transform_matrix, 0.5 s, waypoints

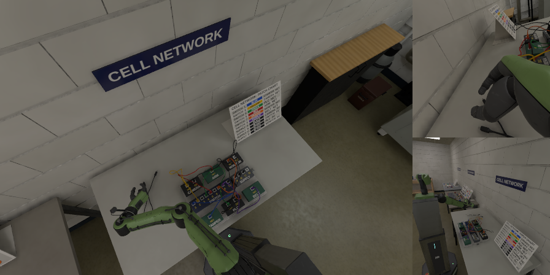R 259 -740 1017, -9 -79 -60, -100 7 5, 14, tips 15 26 125, 15 67 125, 7 43 74, -10 40 66. Base. Camera 86 -369 2116, -26 -33 -91, -82 57 2
matrix: -0.002 -0.996 -0.086 0.259 -0.604 0.070 -0.794 -0.740 0.797 0.050 -0.602 1.017; gripper: 0.014; thumb: 0.015 0.026 0.125; index: 0.015 0.067 0.125; middle: 0.007 0.043 0.074; ring: -0.010 0.040 0.066
base: 0.000 0.000 0.000

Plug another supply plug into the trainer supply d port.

matrix: -0.019 -0.995 -0.097 0.257 -0.615 0.088 -0.784 -0.748 0.788 0.045 -0.614 0.901
